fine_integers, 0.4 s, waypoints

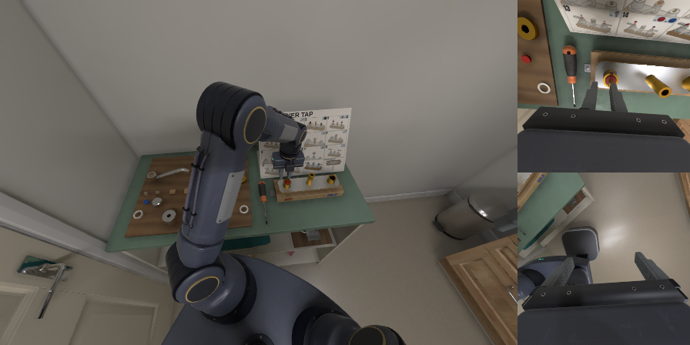R 331 -351 1286, 0 0 -100, 0 -100 0, 110. L 498 130 987, 0 0 -100, 53 -85 0, 21. Base. Head 25 52. Camera 41 31 1584, 56 27 -78, 43 -90 0
33117,-35122,128639,-31392,20,27,11000,49844,13001,98699,30193,8597,-51,2103,0,0,0,4419,9012

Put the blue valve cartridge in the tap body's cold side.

33109,-35050,128660,-31401,20,9,11000,45888,21400,99133,30264,8361,-77,2398,5,-4,-4,4417,9012
